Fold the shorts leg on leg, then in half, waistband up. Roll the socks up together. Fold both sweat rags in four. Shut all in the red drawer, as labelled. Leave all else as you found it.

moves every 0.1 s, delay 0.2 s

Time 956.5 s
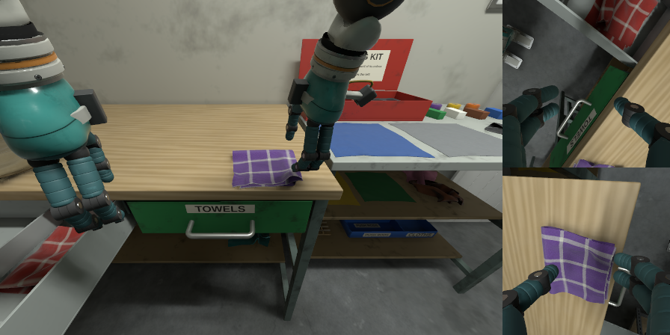C533 R523539328489594533514535407064t500458646i512540647m488540646e585443282 L452540297492598516454482587064t500542646i512460646m488460647e386486264 E500533

R500507492 L533503518504515501500
R500508493 L533504518504516500500
R499508493 L533504517504516500500
R499508493 L532504517504515501500
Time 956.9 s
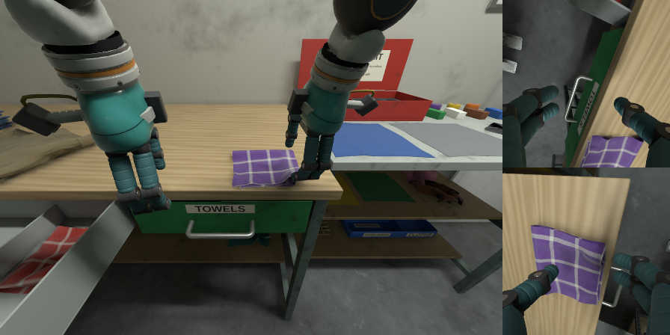C533 R522541325489594533514535407064t500458646i512540647m488540646e585444282 L466541305495597523476476594065t500542646i512460646m488460647e397488272 E500533

R500508494 L531506516504515501500
R500508495 L531507516504515500500
R499508497 L530511515504512498500
R499508498 L527514514503509495500
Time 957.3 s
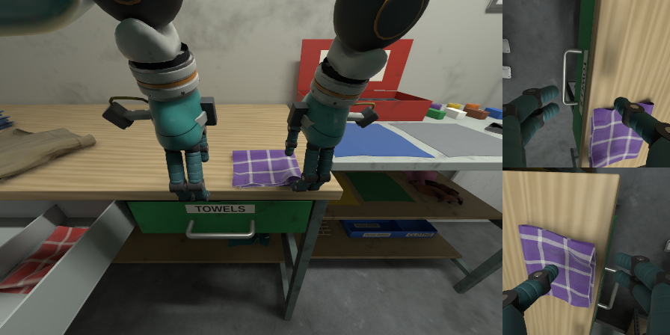C533 R522545322489594533514535407064t500458646i512540647m488540646e585446282 L480543312500596529499471596065t500542646i512460646m488460647e408489278 E500533

R499507498 L521514511502506495500
R499505498 L516511508502504497500
R499503499 L508506504502503498500
hold
